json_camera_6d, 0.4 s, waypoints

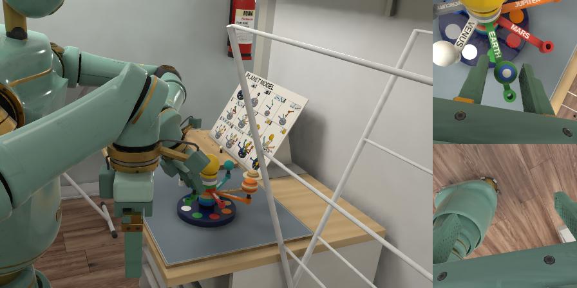R -116 139 607, -7 93 36, 14 37 -92, 110. L -53 101 1041, 32 72 62, 63 32 -71, 37. Base. Camera 601, 7 -93 -36
{"right": {"position": [-0.116, 0.139, 0.607], "rotation": [0.987, 0.009, 0.159, 0.145, 0.368, -0.918], "gripper": 0.110}, "left": {"position": [-0.053, 0.101, 1.041], "rotation": [0.707, -0.615, 0.349, 0.630, 0.323, -0.706], "gripper": 0.037}, "base": [0.000, 0.000, 0.000]}

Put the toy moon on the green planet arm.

{"right": {"position": [-0.116, 0.139, 0.607], "rotation": [0.987, 0.009, 0.159, 0.145, 0.368, -0.918], "gripper": 0.110}, "left": {"position": [-0.046, 0.034, 1.030], "rotation": [0.707, -0.615, 0.349, 0.629, 0.322, -0.707], "gripper": 0.036}, "base": [0.000, 0.000, 0.000]}
